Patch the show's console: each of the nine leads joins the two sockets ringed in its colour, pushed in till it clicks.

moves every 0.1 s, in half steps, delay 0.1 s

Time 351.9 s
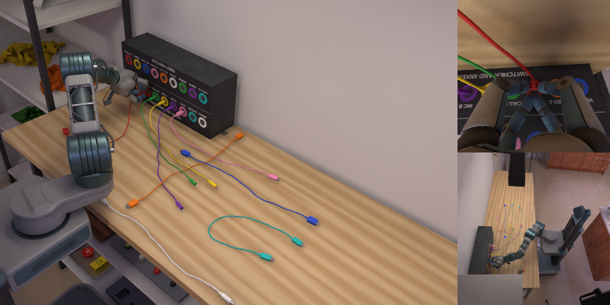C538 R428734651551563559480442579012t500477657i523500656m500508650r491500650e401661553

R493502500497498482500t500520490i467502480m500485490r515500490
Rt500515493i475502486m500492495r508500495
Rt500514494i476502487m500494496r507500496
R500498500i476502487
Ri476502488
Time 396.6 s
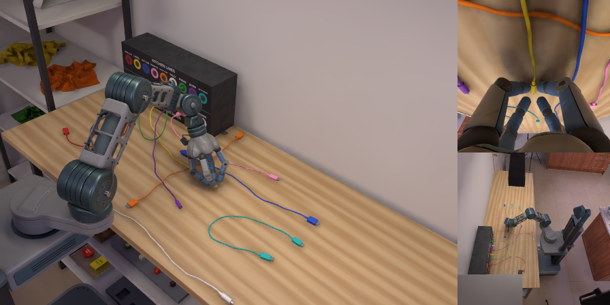C538 R504748536533587465594466504023t500480657i521500657m500521657r479500657e446655514

Rt500505500i495500500m500496500r504500500
Rt500505500i495500500m500496500r505500500
Rt500505500i495500500m500496500
Rt500505500i495500500m500496500r505500500
Rt500501499i494500499m500496500r505500500
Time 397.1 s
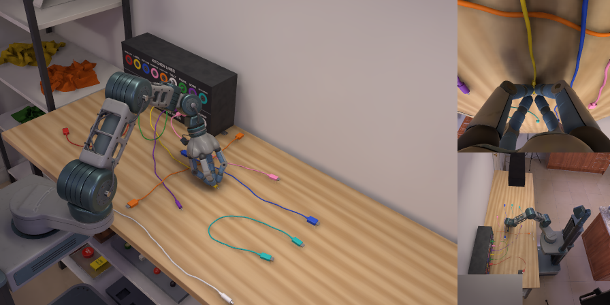C538 R504748536533587465594466504010t500487658i514500658m500516657r485500657e446655514

Ri499500499m500496500r505500500
Rm500496500r505500500
Rm500495500r506500500
Rt500501500m500494500
Ri498500499m500497499r503500498
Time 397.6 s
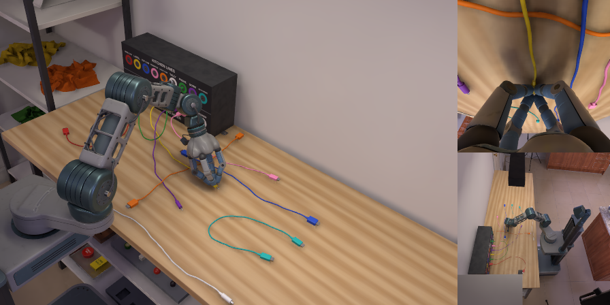C538 R504748536533587465594466504006t500487658i514500658m500512658r489500659e446655514

Rt500507496i488500494m500488493r513500492
Rt500514492i479500488m500479486r523500485
Rt500518489i472500482m500473481r529500480
Rt500513493i479500488m500481488r521500487
Rt500508496i486500493m500488493r513500492
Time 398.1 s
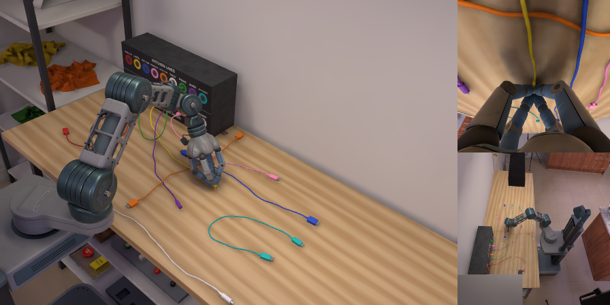C538 R504748536533587465594466504003t500487657i514500658m500509657r491500658e446655514

hold
Rm500488493
Rr514500492
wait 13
R500492500
R500480500
R500464500
R496450500
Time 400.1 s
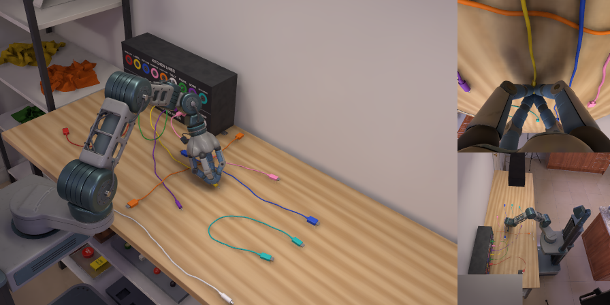C538 R504746536533587465594466504004t500487657i514500658m500510658r491500658e446654514

R478440501500502500500
R456438503500506500500
R428450507500508500500t500509495i485500492m500486492r515500491
R408466509500510500500t500511494i482500490m500484490r518500489
R396478509497510501500t500513493i480500488m500481488r521500487
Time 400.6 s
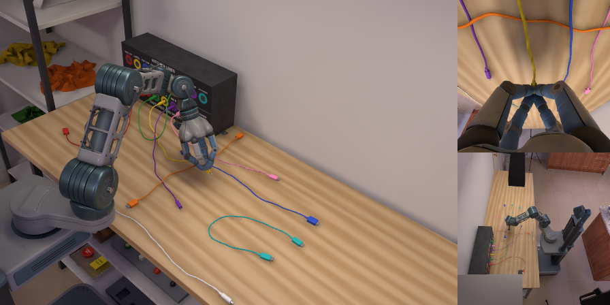C538 R495731537532588464594466501004t500487657i514500658m500510658r491500658e440647511

R392482509497512501500t500514492i477500486m500479486r523500485
R390486510497512501500t500516490i475500484m500477484r525500483e458494500
R389486512499512502500t500518489i472500482m500475482r527500481e457502502
R390492515499510502500e459500505
R390500519500510500500t500517490m500475483e459500513
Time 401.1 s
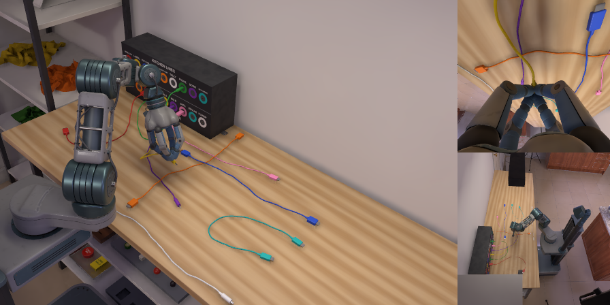C538 R467726540529588461594466492002t500488657i514500658m500509657r491500657e428644510

R391510525500508500500e458512519
R392516528499508502500e460514523
R393520529499506502500e458520526
R396522532499506502500
R396524532499506502500
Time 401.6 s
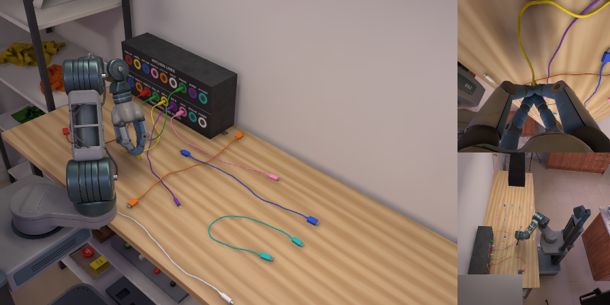C538 R441728546526587459593465486002t500488657i515500658m500509657r491500657e417646514

R396526532500506500500
R400528530502504501500
R407532525502504501500
R433542510501504503500
R460554497
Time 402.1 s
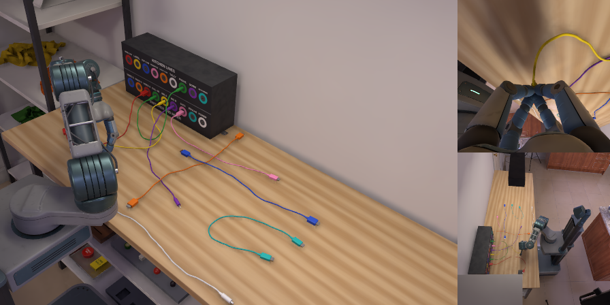C538 R411736555525587458592465482002t500488657i515500658m500509657r491500657e404655523

R488552485
R503544483
R506532490
R505520496t500512494i479500488m500482489r520500488
R503510499t500507497i486500493m500489494r513500493
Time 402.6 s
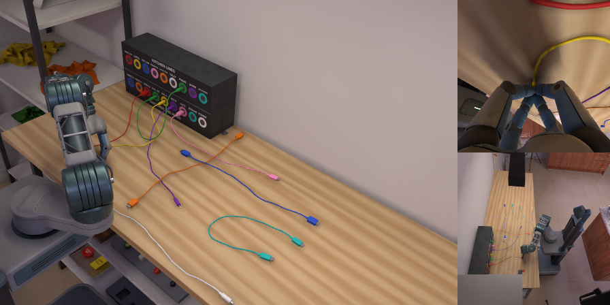C538 R407748552524587457592466481002t500488657i515500658m500509657r491500657e400667520

Rt500509496i483500491m500486492r516500491
Rt500512494i482500490m500483490r519500489
Rt500513493i479500488m500480488r522500487
Rt500515491i477500485m500478485r524500484
Ri477500486m500478486r523500485
R503504499t500506495i488500492m500490492r511500491
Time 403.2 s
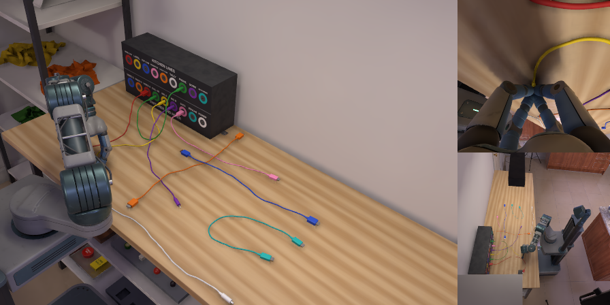C538 R407748552523588458592466480003t500487657i513500657m500509657r491500658e400667520

Rt500494499i503500498m500507499r493500498
R503502499t500489500i511500500m500515500r485500500
R500500500t500488501i513500501m500514501r486500501
R500498500t500490502i513500502
Rt500496501i505500501m500504501
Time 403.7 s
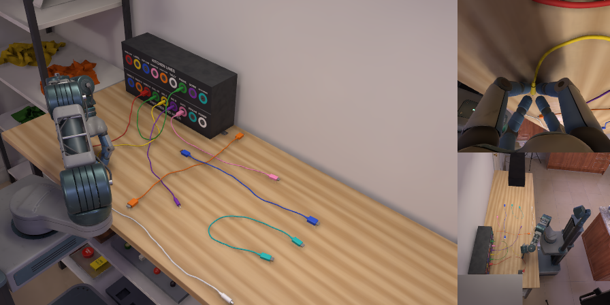C538 R407748552523588458592466481024t500478656i521500656m500521657r480500657e400668520

R502498501t500498501
R502498501t500501500i498500499m500497499r503500499
Rt500505498i492500497m500492497r508500497
R500498500t500507497i489500496m500489495r511500495
Rt500499501i501500501m500503501r497500501
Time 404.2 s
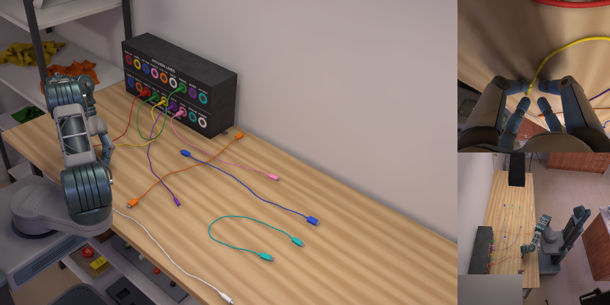C538 R407748552523588458592466481027t500476657i523500656m500522656r479500656e401667520

Rt500497502
hold
hold
hold
R500490500t500499500
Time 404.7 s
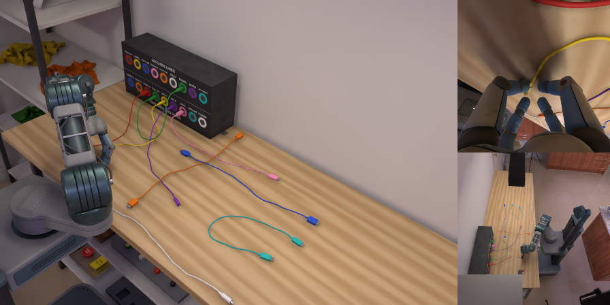C538 R407748552523588458592466481029t500476657i524500657m500524657r476500657e401667520

R500480500
R499464502
R499452506
R504444509498490499500
R514446511497478498500i502500500m500501500r498500500
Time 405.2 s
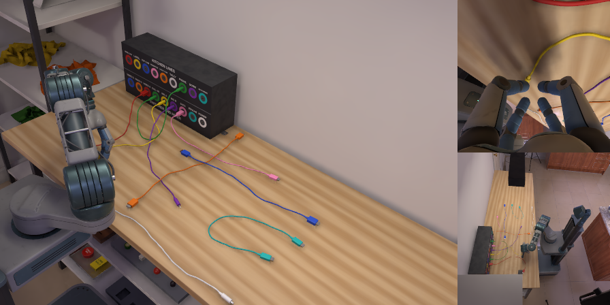C538 R407740553523588458592466480030t500475657i524500657m500524657r476500657e402660520

R524460510497470498500
R529476511499464497500t500499500m500501500
R531486507499462497500m500501500
R531490507498462496500t500499500m500501500r499500500
R533492508498462496500
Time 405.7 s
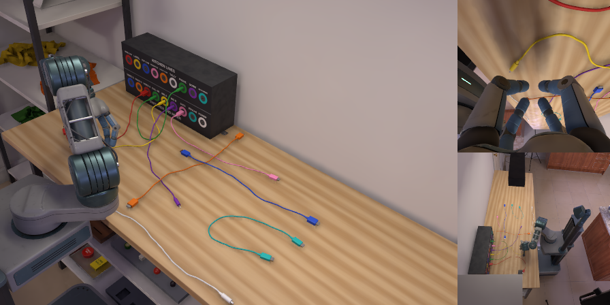C538 R413731555535587465593465507032t500474657i526500657m500525657r474500657e404648521

R531492507498462496500
R532492505499462497500
R531494507499462497500t500499500i502500500m500501500r499500500
R530494509499462497500
R530492509499462497500t500499500m500502500r499500500
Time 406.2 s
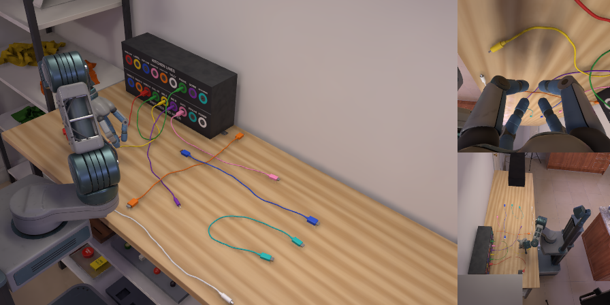C538 R422729558547585478584463539033t500474657i526500657m500526657r473500657e406643516

R531492507499462497500t500499500
R531492507499462497500t500499500r499500500
R531492507499462497500
R531492507499462497500t500499500i501500500m500501500r499500500
R531492507501462498500
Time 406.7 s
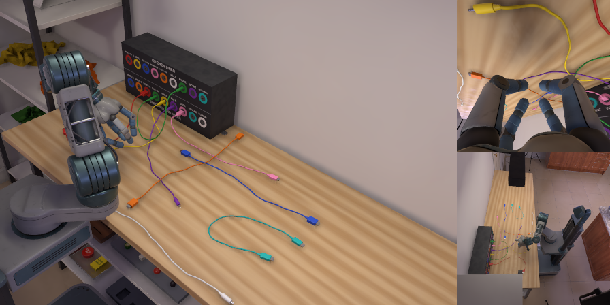C538 R431727560554584496565462566037t500472657i528500657m500528657r472500657e410639508

R530492509501462498500t500499500i501500500m500501500r499500500
R528492508501462498500
R528492508501462498500
R531492507502462497500
R531494507502464497500t500499500i501500500m500501500r499500500
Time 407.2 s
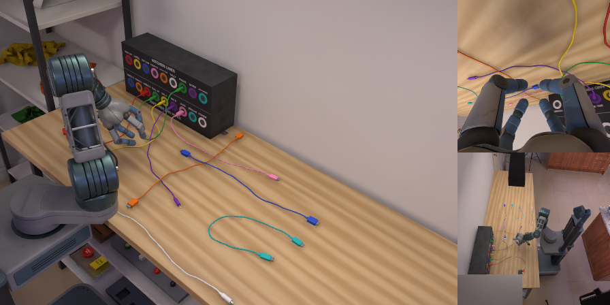C538 R439725563554583515537461584039t500471657i529500657m500529657r471500657e416635497

R529494506501464498500
R528494508501462498500
R529496506501462498500
R529498506503462499500
R529498506503462499500
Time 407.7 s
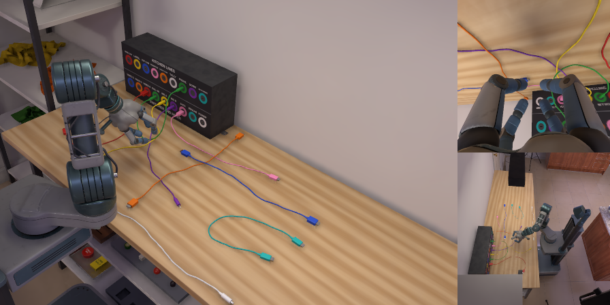C538 R446724565547581534505459591041t500470657i529500657m500530657r470500657e422633486

R529498506504462498500
R528500508503462499500
R529502506503462499500
R529504506503462499500
R527504505503462499500
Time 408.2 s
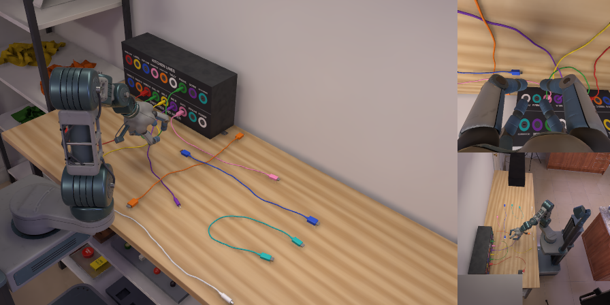C538 R454724568533580550472458586041t500470657i530500657m500530657r470500657e425632476

R529502506503462499500
R529502506503462499500
R529502506503462499500
R527504505503462499500
R527504505503462499500
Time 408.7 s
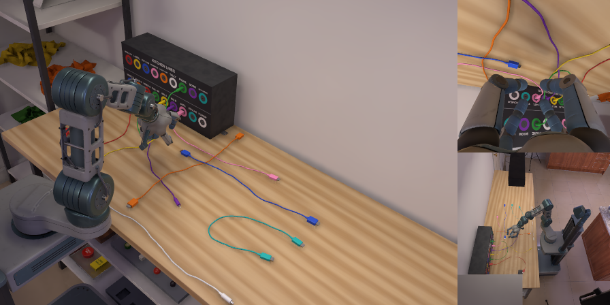C538 R461724569515579560444456570041t500470657i530500657m500530657r470500657e429633475

R529504506503462499500
R529504506503462502500
R530504504503462502500e554526519
R528502503502462501500e557532521
R528502503502462501500
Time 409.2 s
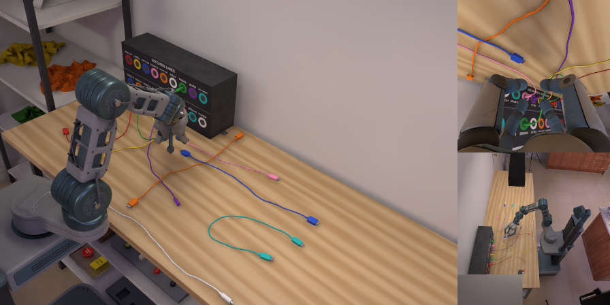C538 R468725571492577563423455546041t500470657i530500657m500530657r470500657e440637480

R528504508503462502500
R528506508503462502500
R529504506503462502500
R529504506503462502500
R529506506503462502500
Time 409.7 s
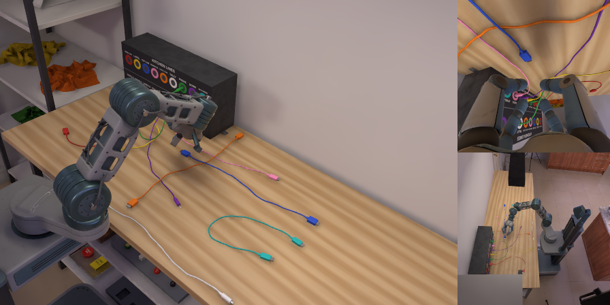C538 R475726572470576558413453515041t500470657i530500657m500530657r470500657e457647488

R526510507503464502500
R522516506502468501500
R514520508502476501500
R505524508502486501500
R497522505
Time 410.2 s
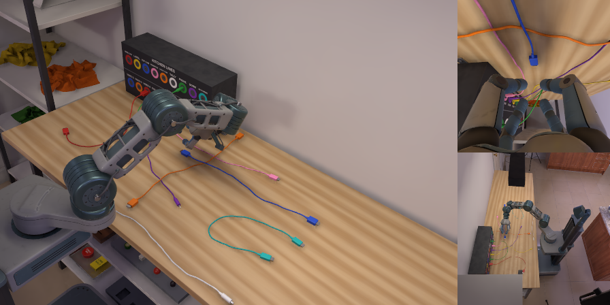C538 R481729573453574548413453487041t500470657i530500657m500530657r470500657e472660499

R495514504
hold
hold
hold
hold
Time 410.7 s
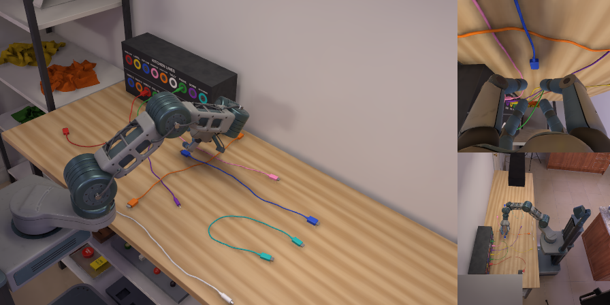C538 R480733574451574547413452485041t500470657i530500657m500530657r470500657e473662500

R500508500502498504500
R500520500505496508500
R501532503510492511500
R499540502512490515500
R497548501511492513500
